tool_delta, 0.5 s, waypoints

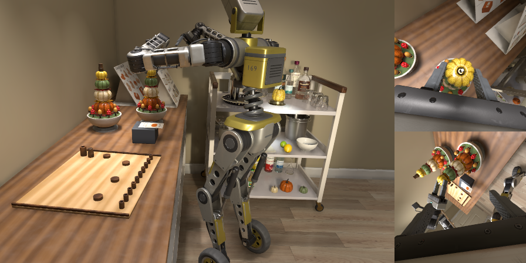R -76 125 1757, -45 65 -62, 65 71 28, 110. L -246 220 1572, -36 79 50, 81 -1 59, 52. Base. Camera 520, 1 34 94, 100 -4 0

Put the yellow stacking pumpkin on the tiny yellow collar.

R500500500 L498500502500500500516 B500500500
